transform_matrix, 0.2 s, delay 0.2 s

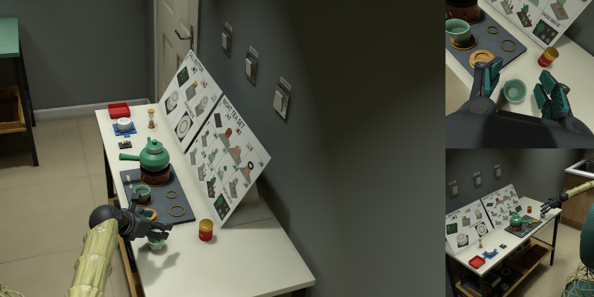R 607 -304 92, 75 22 -62, 29 -96 1, 72. Base. Camera 124 -1215 1099, 51 65 -57, 82 -57 7
matrix: 0.591 0.286 0.754 0.607 0.182 -0.958 0.221 -0.304 0.786 0.006 -0.619 0.092; gripper: 0.072
base: 0.000 0.000 0.000

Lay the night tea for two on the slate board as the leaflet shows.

matrix: 0.594 0.284 0.753 0.606 0.181 -0.959 0.219 -0.304 0.784 0.007 -0.621 0.085
base: 0.000 0.000 -0.001
